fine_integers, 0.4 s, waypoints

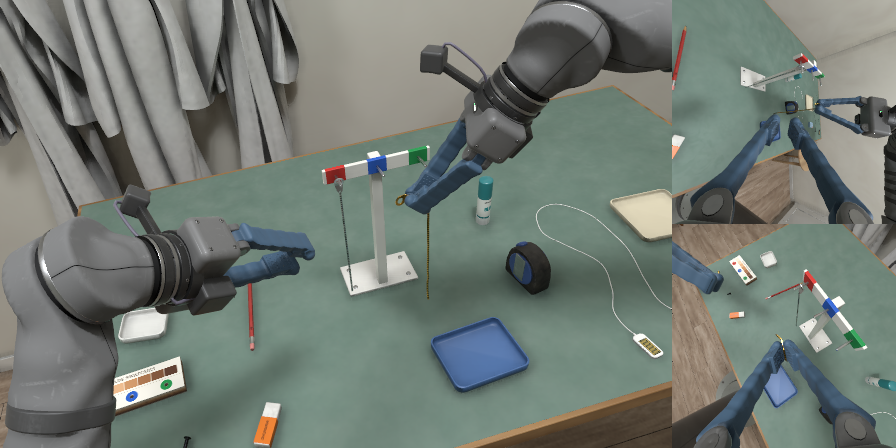R 581 40 256, 25 51 -82, 91 -40 3, 0. L 537 213 262, 43 -73 -53, -20 -65 73, 14. Camera 72 251 687, 75 -15 -64, -27 -96 -10
58137,3957,25623,-22915,-15090,-7402,0,53665,21328,26164,21965,101,6085,1413

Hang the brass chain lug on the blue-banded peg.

62481,3985,25829,-24546,-17426,-7587,0,53640,21272,26133,21992,-4,6092,1413
